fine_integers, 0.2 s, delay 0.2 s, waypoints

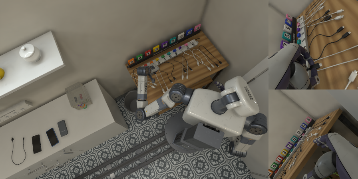R 346 -30 842, -3 100 2, 100 3 1, 96, tips 15 -12 123, 21 106 124, 4 106 125, -13 107 122, -28 104 102. L 267 474 909, 6 8 -99, -88 47 -1, 2, tips 18 -34 106, 18 -58 108, 6 -45 64, -10 -41 58, -22 -41 52. Base. Camera -270 212 2256, 23 25 -94, 42 -90 -13
34596,-3011,84160,-11612,-12198,-12039,9600,1496,-1205,12306,2111,10567,12423,395,10634,12532,-1254,10671,12162,-2810,10439,10221,26731,47408,90897,-15729,26072,626,217,1839,-3414,10576,1843,-5786,10773,633,-4476,6422,-990,-4148,5760,-2167,-4108,5209,0,0,0

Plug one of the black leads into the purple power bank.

34556,-2955,84241,-11552,-12330,-12031,9600,1492,-1200,12307,2112,10562,12425,393,10631,12533,-1256,10666,12164,-2811,10436,10223,38397,47530,94255,-13899,23071,3096,19,1833,-4064,10327,1942,-5138,10426,632,-4441,6464,-999,-4168,5754,-2070,-4017,5230,51,-23,-8
